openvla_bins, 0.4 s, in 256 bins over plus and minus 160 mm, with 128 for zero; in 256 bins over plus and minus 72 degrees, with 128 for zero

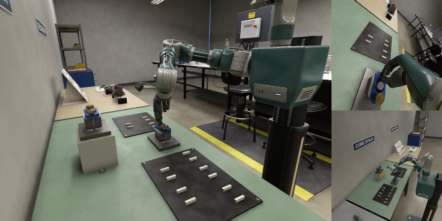R -28 36 839, 4 94 33, -23 -31 92, 7, tips 15 36 125, 24 58 125, 6 58 126, -10 40 66, -21 39 60. Base. Camera 390, -3 -95 -31

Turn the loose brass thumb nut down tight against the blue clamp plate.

128 122 126 126 92 115 24 128 128 128 128 127 129 128 128 128 128 128 128 128 128 128 128 128 128
